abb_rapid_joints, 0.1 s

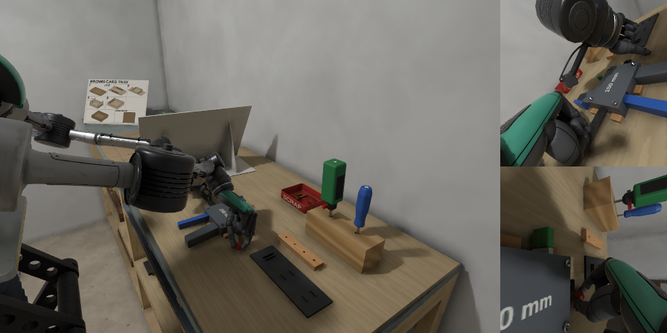R joints 71 2 -98 55 45 -110 89, 490 -106 27, -41 -42 -81, 71 -70 1, 3, tips 15 35 125, 16 60 126, 6 45 63, -10 41 56, -22 42 51. L joints 33 50 -52 101 52 -33 4, 518 132 42, 21 -16 -96, -76 60 -27, 0, tips 21 -44 80, 18 -48 125, 7 -43 74, -10 -40 66, -23 -38 59. Torso joints 340. Base. Camera 190 -629 508, 49 77 -40, 84 -53 0
T_ROB_R: MoveAbsJ [71.5,1.9,-98.3,55.2,45.3,-109.9,89.1], vmax, fine, tool0;
T_ROB_R: g_MoveTo 3.0;
T_ROB_R: Set_thumb [15.2,34.6,124.5];
T_ROB_R: Set_index [15.7,60.2,126.0];
T_ROB_R: Set_middle [6.4,45.0,62.8];
T_ROB_R: Set_ring [-10.3,41.5,56.4];
T_ROB_R: Set_little [-21.9,41.6,51.1];
T_ROB_L: MoveAbsJ [33.3,49.9,-51.6,101.2,51.5,-32.8,3.5], vmax, fine, tool0;
T_ROB_L: g_MoveTo 0.0;
T_ROB_L: Set_thumb [21.3,-43.8,80.3];
T_ROB_L: Set_index [17.6,-47.8,124.6];
T_ROB_L: Set_middle [6.5,-43.3,74.5];
T_ROB_L: Set_ring [-10.3,-40.2,66.2];
T_ROB_L: Set_little [-22.7,-38.4,59.5];
Set_torso [340.4];
Set_base [0.0,0.0,0.0];

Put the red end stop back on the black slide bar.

T_ROB_R: MoveAbsJ [71.8,2.3,-98.1,56.0,45.3,-110.5,89.2], vmax, fine, tool0;
T_ROB_R: g_MoveTo 0.0;
T_ROB_R: Set_thumb [16.4,45.2,121.1];
T_ROB_R: Set_index [17.3,48.3,122.1];
T_ROB_R: Set_middle [6.3,44.6,63.0];
T_ROB_R: Set_ring [-10.4,42.6,55.9];
T_ROB_R: Set_little [-21.5,41.7,50.9];
T_ROB_L: Set_thumb [21.2,-43.7,80.9];
T_ROB_L: Set_index [16.6,-48.3,124.4];
T_ROB_L: Set_middle [6.6,-43.3,74.4];
T_ROB_L: Set_ring [-10.4,-40.2,65.9];
T_ROB_L: Set_little [-22.7,-38.4,59.4];
Set_base [-0.1,0.1,0.0];
